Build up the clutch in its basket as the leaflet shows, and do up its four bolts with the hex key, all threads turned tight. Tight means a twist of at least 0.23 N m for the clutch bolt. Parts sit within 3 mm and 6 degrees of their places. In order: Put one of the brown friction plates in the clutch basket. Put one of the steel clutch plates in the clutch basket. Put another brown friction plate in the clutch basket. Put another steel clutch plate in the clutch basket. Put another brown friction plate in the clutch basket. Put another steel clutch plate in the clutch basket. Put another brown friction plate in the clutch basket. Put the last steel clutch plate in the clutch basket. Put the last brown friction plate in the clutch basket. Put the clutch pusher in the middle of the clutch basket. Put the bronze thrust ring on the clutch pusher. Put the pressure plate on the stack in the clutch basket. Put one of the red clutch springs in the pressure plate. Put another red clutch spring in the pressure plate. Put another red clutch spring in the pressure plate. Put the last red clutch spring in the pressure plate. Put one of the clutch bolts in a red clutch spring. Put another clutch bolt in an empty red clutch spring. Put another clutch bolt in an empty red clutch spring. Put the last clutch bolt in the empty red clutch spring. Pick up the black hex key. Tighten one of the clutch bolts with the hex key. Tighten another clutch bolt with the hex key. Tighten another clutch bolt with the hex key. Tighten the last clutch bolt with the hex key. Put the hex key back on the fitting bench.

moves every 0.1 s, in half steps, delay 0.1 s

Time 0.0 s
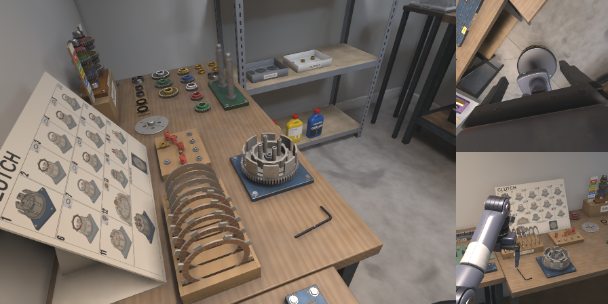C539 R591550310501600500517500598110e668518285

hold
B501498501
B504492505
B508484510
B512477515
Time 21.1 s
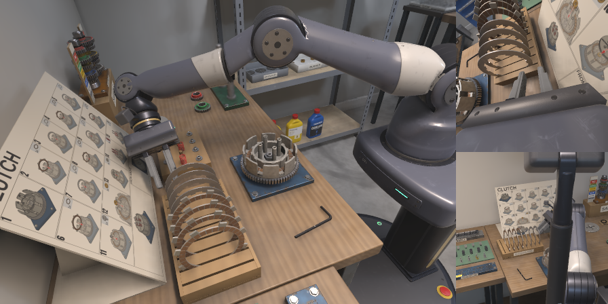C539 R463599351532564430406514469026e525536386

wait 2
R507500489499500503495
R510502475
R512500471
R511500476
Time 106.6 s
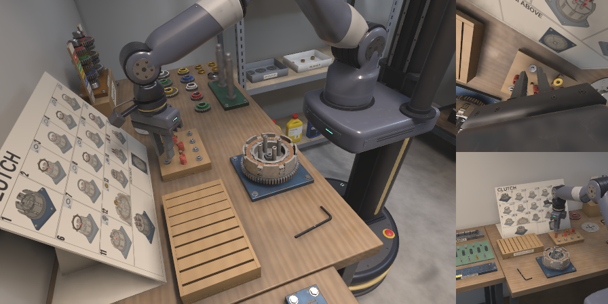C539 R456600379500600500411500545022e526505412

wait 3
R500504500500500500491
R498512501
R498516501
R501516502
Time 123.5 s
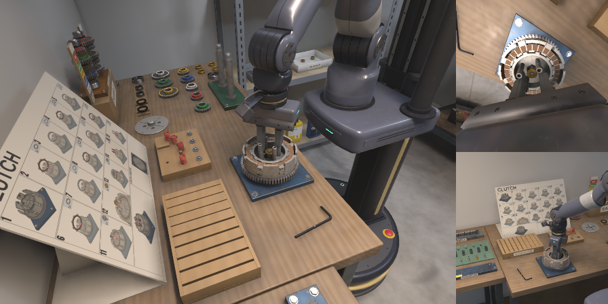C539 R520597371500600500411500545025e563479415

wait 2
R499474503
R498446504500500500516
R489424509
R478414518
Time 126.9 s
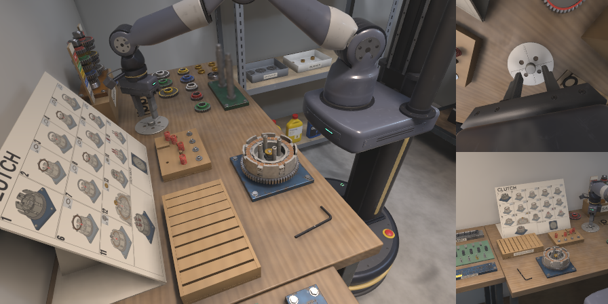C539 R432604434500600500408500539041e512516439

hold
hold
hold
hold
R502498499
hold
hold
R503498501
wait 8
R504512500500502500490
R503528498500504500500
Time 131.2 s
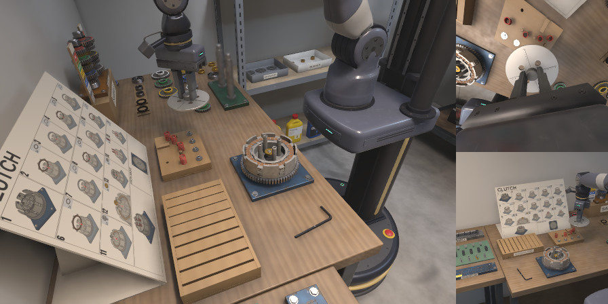C539 R476576402500600500410500543023e549481428

R589510439
R588510440
R588510440
R586510441499502498500
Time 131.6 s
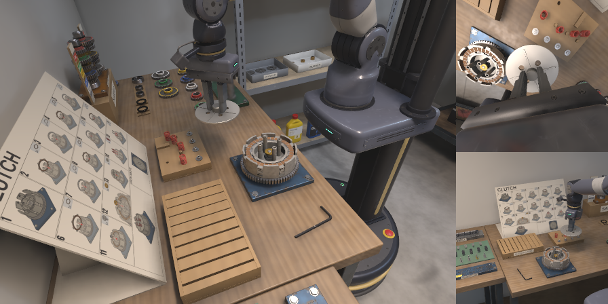C539 R495579389500600500410500543023e559477425

R588510440
R586510441
R583510443
R574512449500502500500
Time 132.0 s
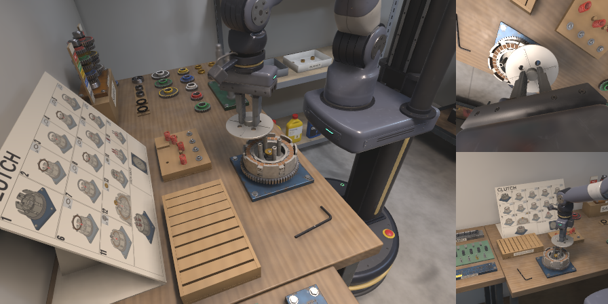C539 R514581376500600500410500544023e567476422

R548518467
R522524486
R505516497
R501506502
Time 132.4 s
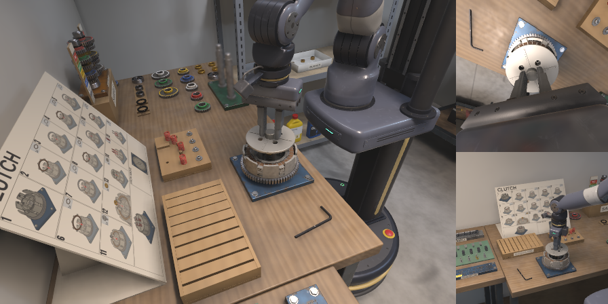C539 R520585371500600501411500545023e568476420

hold
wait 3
R499498503
R498498504
hold
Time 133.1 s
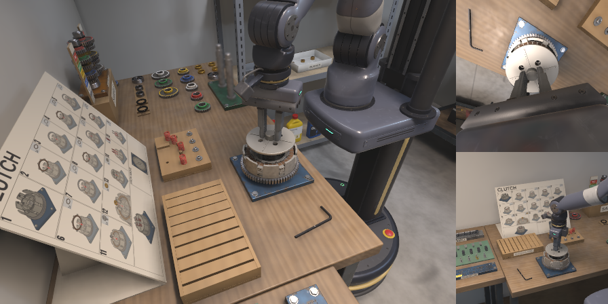C539 R520586371500600501411500545023e568476420

hold
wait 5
R501500502
R501504502
R501504502
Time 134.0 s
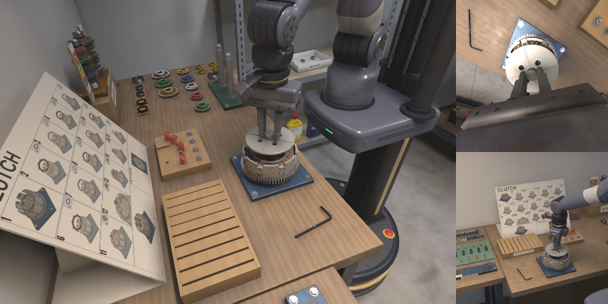C539 R520586371500600501411500545023e568476419

R501506502
R501508502
R501508502
R499508503
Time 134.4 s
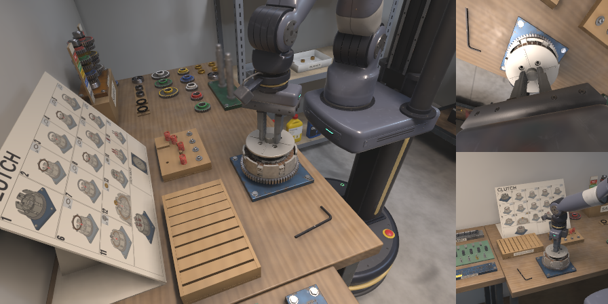C539 R520588371500600501411500545023e567477419

R499508503
R501508502
R501508502
R501508502
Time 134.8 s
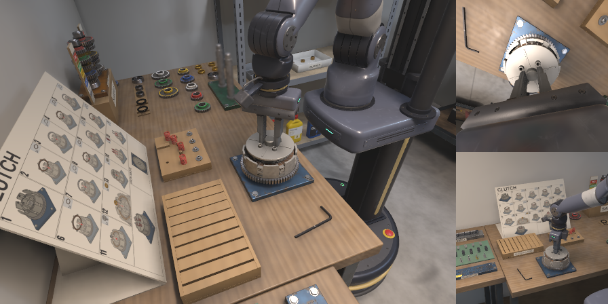C539 R520590371500600501411500545023e566477418

R501508502
R501510502
R499510503
R499508503
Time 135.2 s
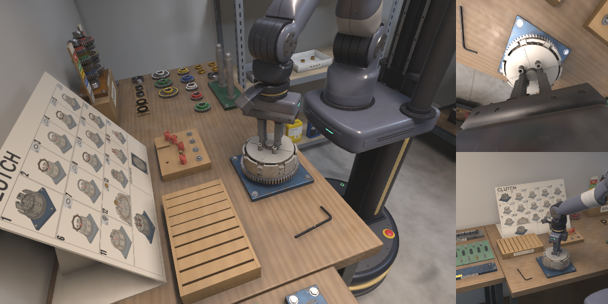C539 R520593371500600501411500545023e565478417

R501506502499500498510
R501502502499500498506
hold
hold
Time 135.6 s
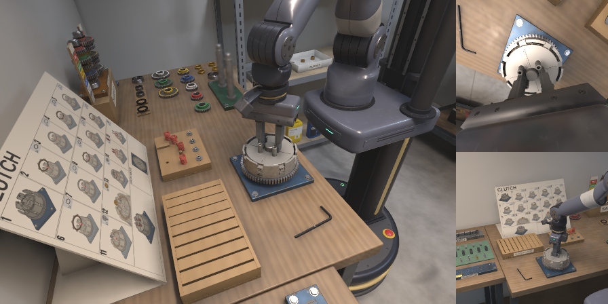C539 R520594371501600500411501545029e564478416

R501500502
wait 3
R501474502
R497448502
R479428504
R455428507
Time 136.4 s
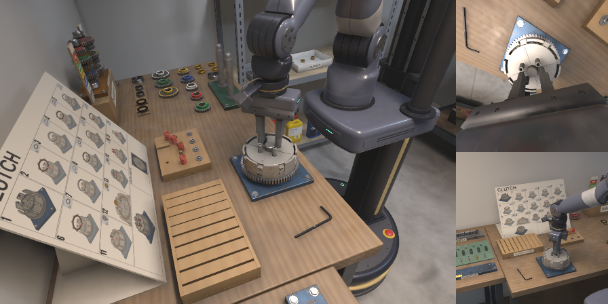C539 R519587371501600500411500545029e567476420

R428462510
R409506513
R399534512
R399540512
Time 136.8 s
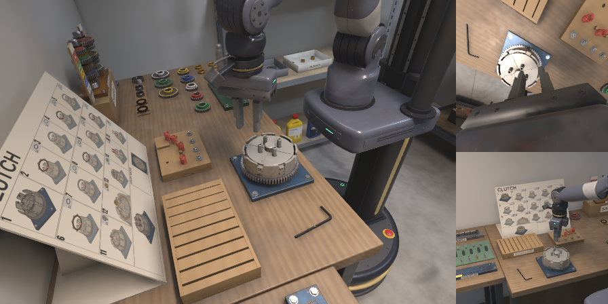C539 R503582373501600500411501545029e557480418

R399542512499500503500
R400542513
R401540512
R408538511
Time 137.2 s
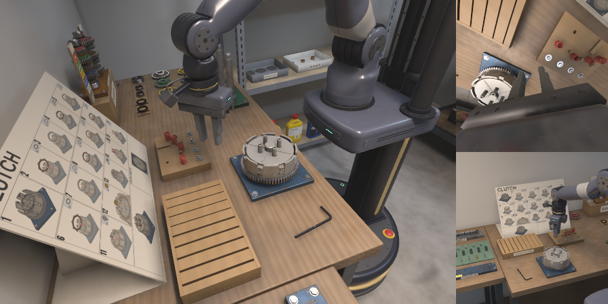C539 R481591375501600500411501545029e541491413

R430530509
R453520508
R477508505
hold
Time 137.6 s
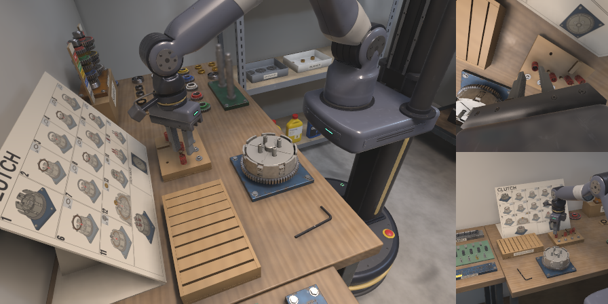C539 R467597377501600500411501545029e533498412

hold
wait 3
R503498501
hold
R503498501
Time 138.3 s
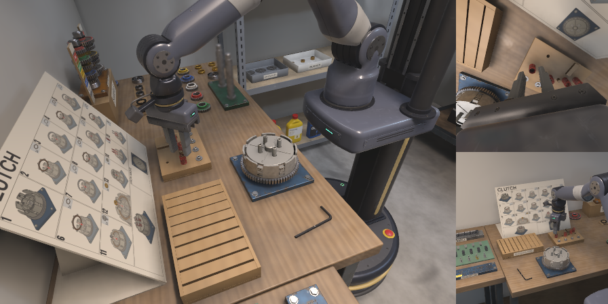C539 R467597377500600500411500545029e533498412

hold
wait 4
R502508503500500500493
R500520504
R500522504
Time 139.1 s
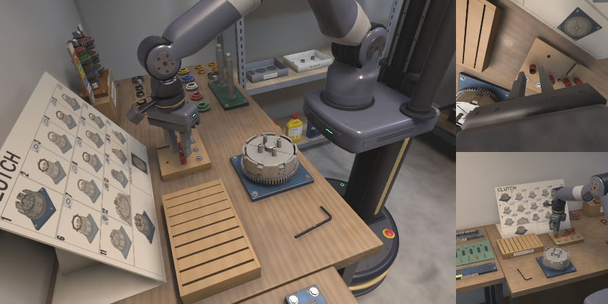C539 R467599377500600500411500545022e532498412

R502518503
R504510502
hold
R501498502
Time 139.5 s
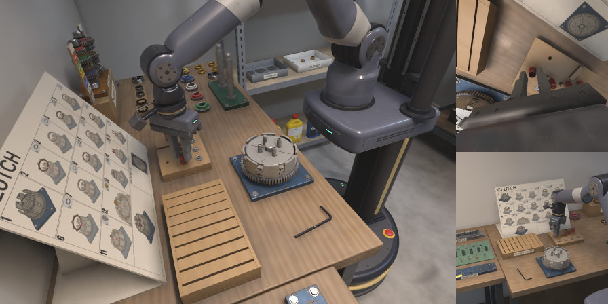C539 R467602377500600500411500545022e532499412

R501498502500500500478
hold
R501498502
hold
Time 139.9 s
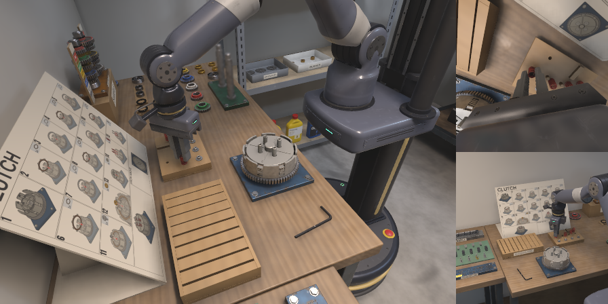C539 R467602377500600500411500545015e531499411

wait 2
R501478502
R506456501
R527440497
R552438493
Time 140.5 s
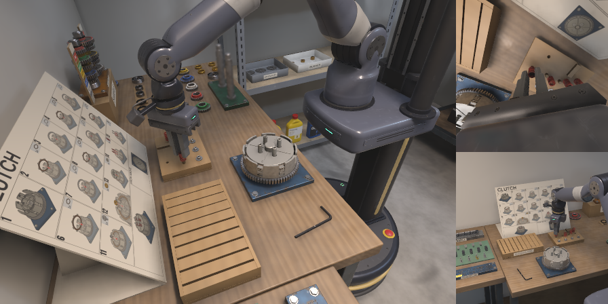C539 R468596377500600500411500545015e535496413

R574436489
R587438488
R593446486
R597460486
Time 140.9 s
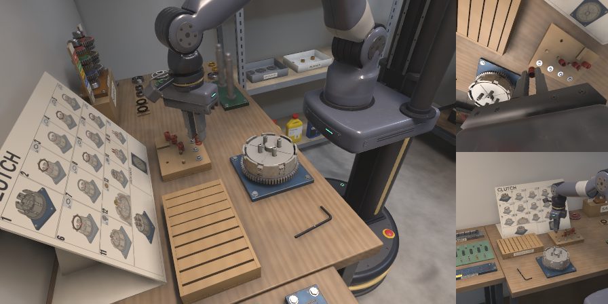C539 R484583374500600500411500545015e550484416

R599480485
R597494486
R591504487
R582510488
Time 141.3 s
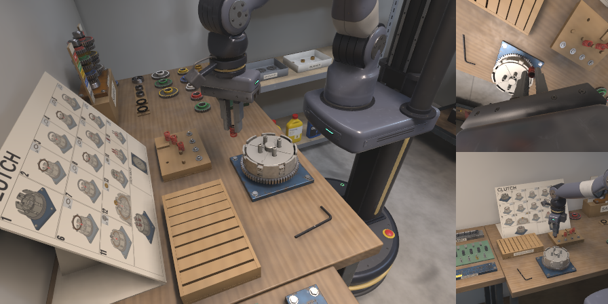C539 R505579371500600500411500545015e563478419

R552520493
R522524498
R506516501
hold
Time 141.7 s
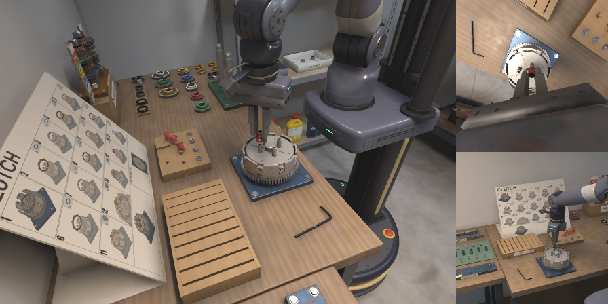C539 R515583369500600500411500545015e565477418

R499500503
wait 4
R499500503
hold
hold
hold
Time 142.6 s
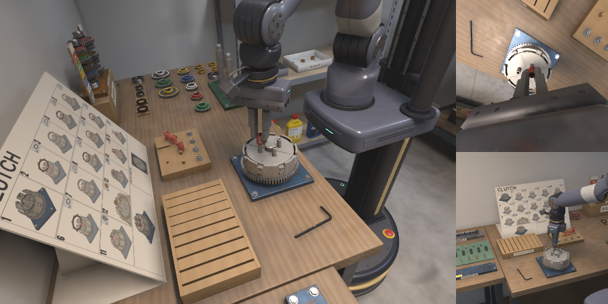C539 R514584369500600500411500545015e565477418

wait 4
R499502503
R499504503
R501504502
R501504502
R501508502
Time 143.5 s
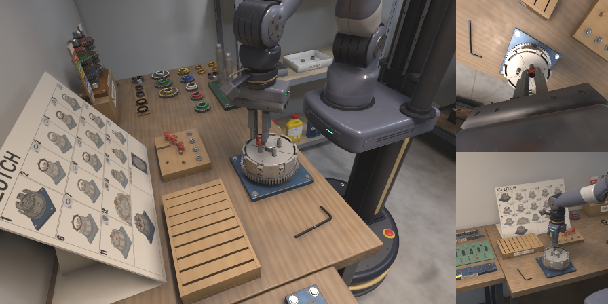C539 R514585369500600500411500545015e565478418

R501510502
R501508502
R501508502
R499508503
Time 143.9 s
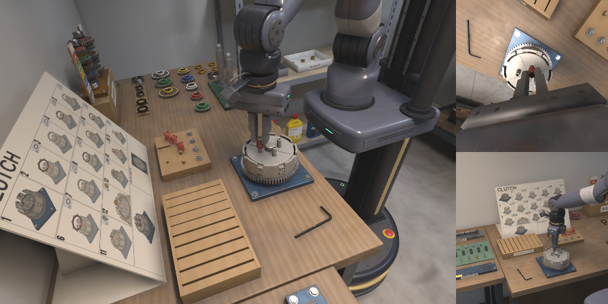C539 R514587369500600500411500545015e564478417

R499510503
R501510502
R501510502
R501508502
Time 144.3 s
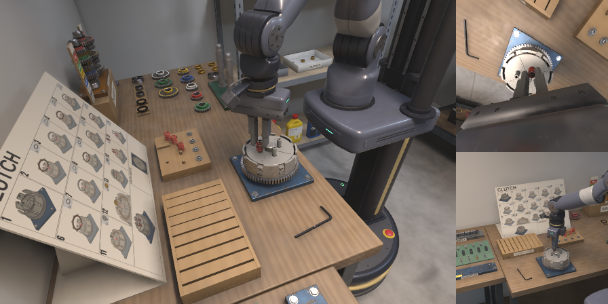C539 R514589369500600500411500545015e563479416

R501506502500500500510
R501502502500500500507
hold
hold
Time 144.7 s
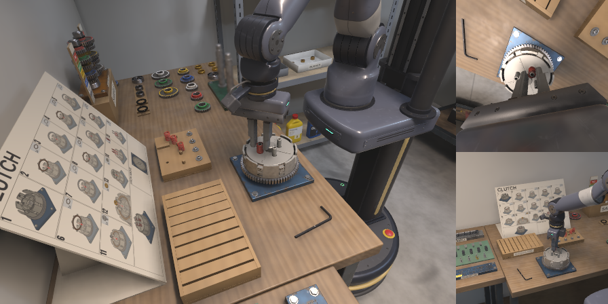C539 R514590369500600500411500545022e562479416

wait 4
R498480504500500500508
R490464506
R462468519
R432484531
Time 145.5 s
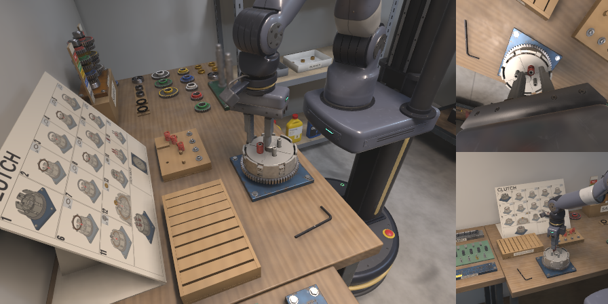C539 R513586370500600500411500545030e563478418

R412498537
R409508539
R408518541
R413526538
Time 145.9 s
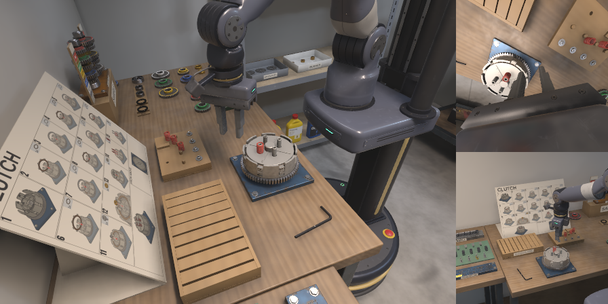C539 R494586378501600500411501545030e552483418

R415530537
R416530536
R418528535
R426526532
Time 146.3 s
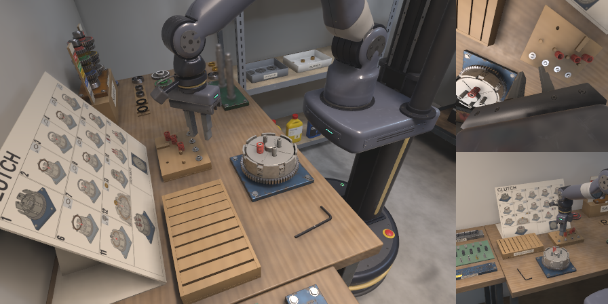C539 R475593385501600500411501545030e538491418

R445520525
R463512516
R482504509
hold
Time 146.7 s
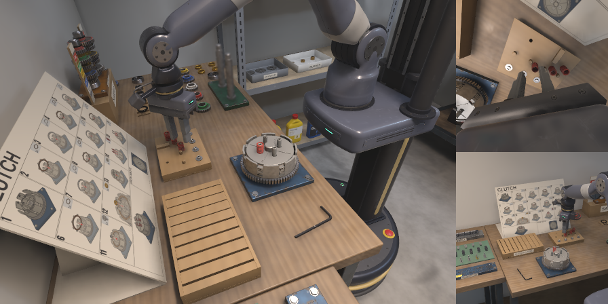C539 R464597390501600500411501545030e532496418

hold
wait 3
R503498501
hold
R503498501
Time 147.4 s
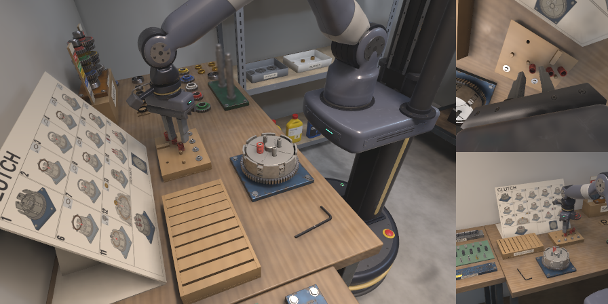C539 R464597390500600500411500545030e532496418

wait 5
R502510503498500501492
R500520504
R500524504500500500500
R501518502
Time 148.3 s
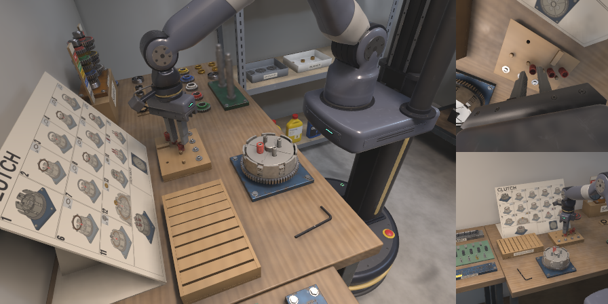C539 R464600390500600500411500545022e531497418

R501510502
hold
hold
R501498502500500500478
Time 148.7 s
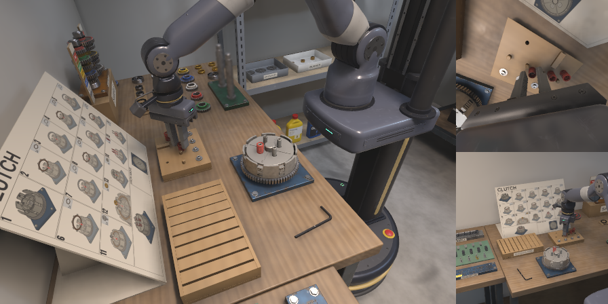C539 R464602390500600500411500545022e530498418

hold
hold
hold
hold
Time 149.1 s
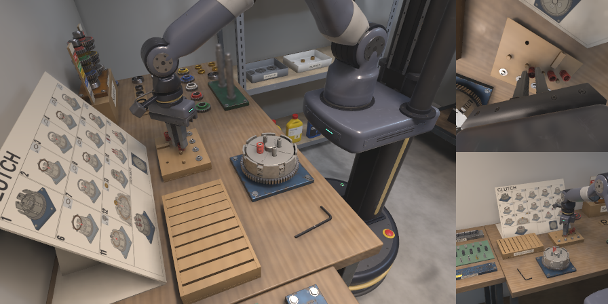C539 R464602390500600500411500545015e530498418

hold
R503476501
R507452500
R528436492
R554434480
R575436469
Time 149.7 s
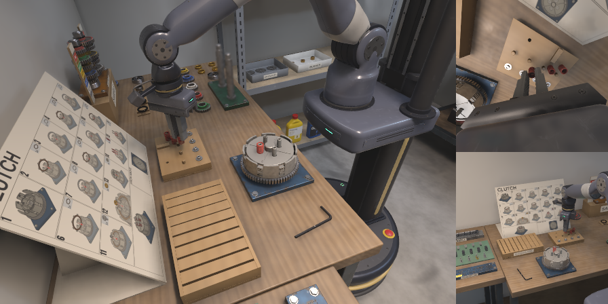C539 R467592389500600500411500545015e538491419

R586442465
R593456460
R596472461
R596488461
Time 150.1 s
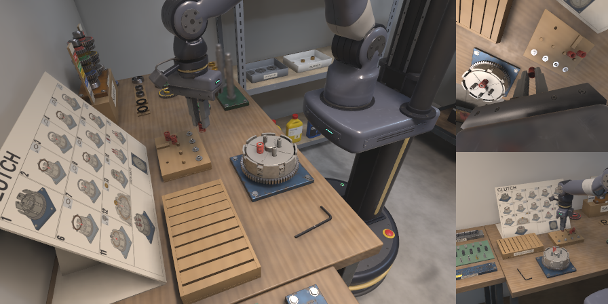C539 R486581381500600500411500545015e553482419

R598496460
R598498460
R598498460
R591500461
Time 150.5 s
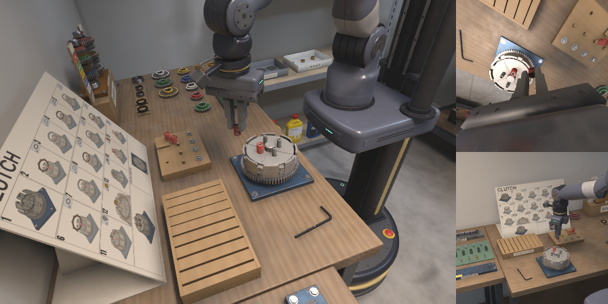C539 R507580371500600500411500545015e564477419

R580504466
R553512479
R525522491
R506516498
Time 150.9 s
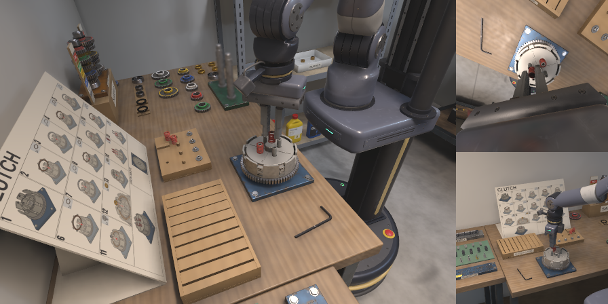C539 R522582365500600500411500545015e569476418

R501506502
hold
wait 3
R499498503
R498498504
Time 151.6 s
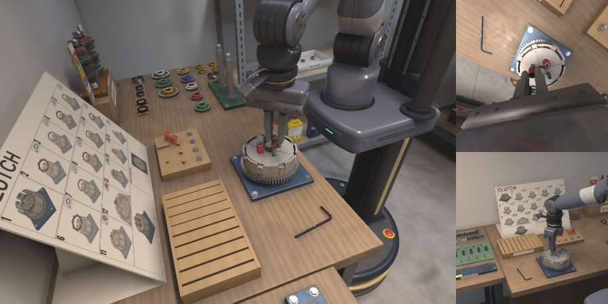C539 R522584365500600500411500545015e568477417

hold
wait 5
R501500502
R501502502
R501504502
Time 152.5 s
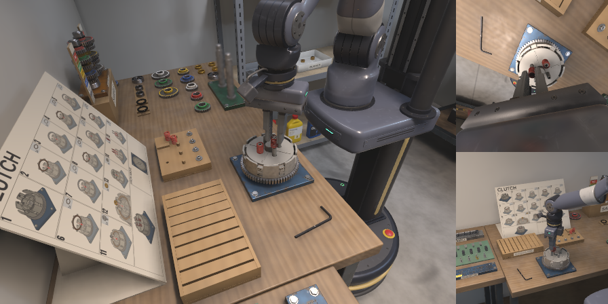C539 R522584365500600500411500545015e568477417

R501504502
R501506502
R501508502
R501508502
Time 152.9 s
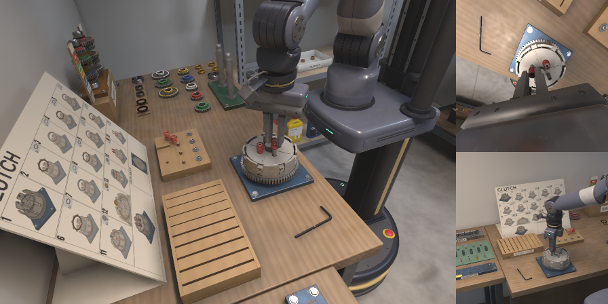C539 R522585365500600500411500545015e568477417

R501508502
R499510503
R499510503
R501510502
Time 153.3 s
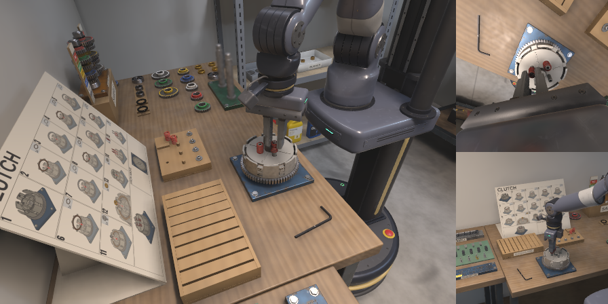C539 R522588365500600500411500545015e567478416

R501508502
R501508502
R499510503
R499508503500500500510
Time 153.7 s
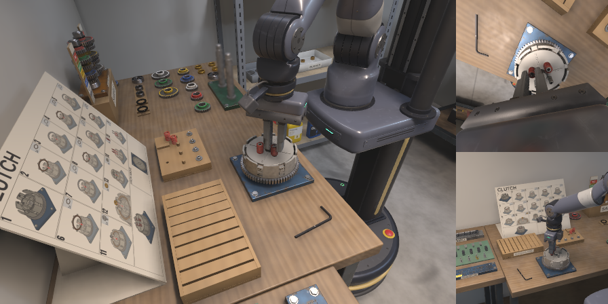C539 R522590365500600500411500545015e566478415

R500502500500500500507
hold
hold
hold
hold
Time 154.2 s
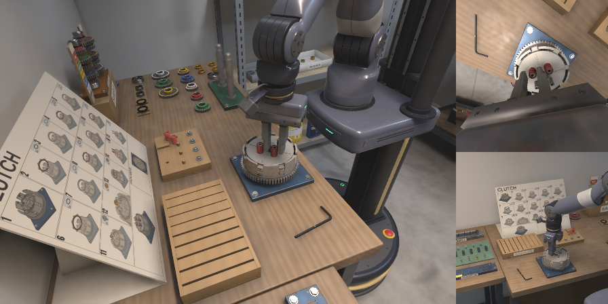C539 R522590365500600500411500545022e566478415

R496478505498498501508
R488458510498494501500
R459460526500482500500
R430476539500470500500
R412496548500462500500
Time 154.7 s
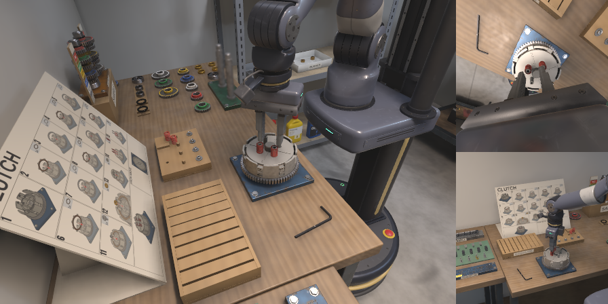C539 R516584368500600500407500536030e565477418

R407514551500458500500
R404524551501458502500
R404524551501458502500
R407524551501460502500
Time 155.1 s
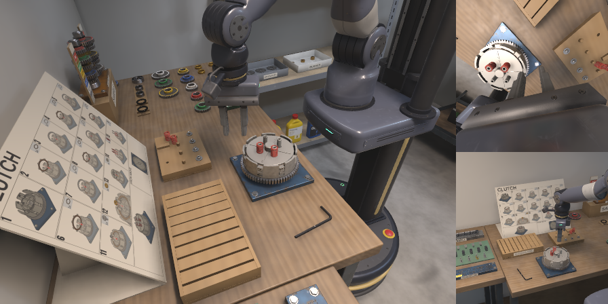C539 R495587379500600500400500506030e553482419

R409524550501460502500
R407524551501458502500
R409522550501458502500
R412522548500460500500
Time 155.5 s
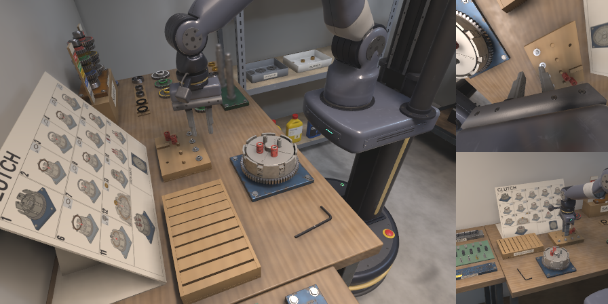C539 R475592390501600500403501476030e539490420

R419520544500464500500
R437516535499472503500
R457510525499480503500
R480504513
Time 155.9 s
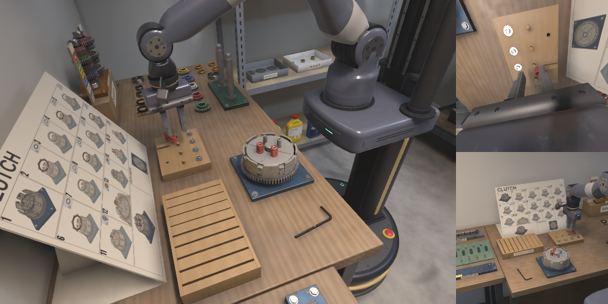C539 R459597398500600500412500453030e529497422

hold
hold
hold
hold
